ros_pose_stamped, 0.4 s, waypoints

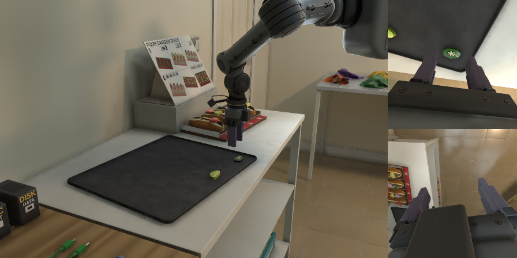R 391 -159 524, 0 0 -100, -50 -87 0, 94. L 85 528 80, 0 0 -100, 74 -67 0, 55. Base. Camera -1037 1004 529, 91 -26 -32, -28 -96 0
right_pose: {position: {x: 0.3915, y: -0.1586, z: 0.5237}, orientation: {x: 0.966, y: -0.259, z: 0.000, w: 0.000}}
right_gripper: {position: 0.0940}
left_pose: {position: {x: 0.0847, y: 0.5282, z: 0.0796}, orientation: {x: 0.914, y: 0.405, z: -0.001, w: 0.001}}
left_gripper: {position: 0.0550}
base: {forward: 0.0000, left: 0.0000, turn_left: 0.000}

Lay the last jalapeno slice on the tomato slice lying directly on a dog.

right_pose: {position: {x: 0.3915, y: -0.1585, z: 0.5233}, orientation: {x: 0.966, y: -0.259, z: 0.000, w: 0.000}}
left_pose: {position: {x: 0.0775, y: 0.5191, z: 0.0408}, orientation: {x: 0.919, y: 0.393, z: 0.001, w: -0.001}}
base: {forward: 0.0000, left: 0.0001, turn_left: 0.000}
